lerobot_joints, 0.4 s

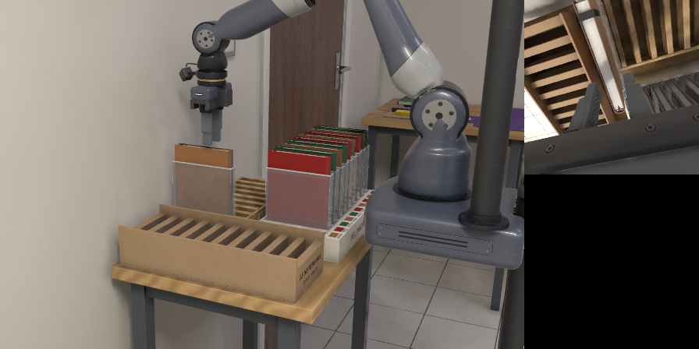R joints -9 38 78 0 64 9, 546 79 237, 0 0 -100, 0 -100 0, 31. Torso joints 541. Base. Camera -142 1338 564, 39 -88 -28, -91 -41 2
{"j1.pos": -9.2, "j2.pos": 38.2, "j3.pos": 77.8, "j4.pos": -0.1, "j5.pos": 63.8, "j6.pos": 9.5, "grip.pos": 28, "t1.pos": 541.4, "forward.pos": 0.0, "left.pos": 0.0, "turn_left.pos": 0.0}

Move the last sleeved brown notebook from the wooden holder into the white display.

{"j1.pos": -8.9, "j2.pos": 40.8, "j3.pos": 73.2, "j4.pos": -0.1, "j5.pos": 65.6, "j6.pos": 9.2, "grip.pos": 28, "t1.pos": 541.5, "forward.pos": 0.0, "left.pos": 0.1, "turn_left.pos": 0.0}
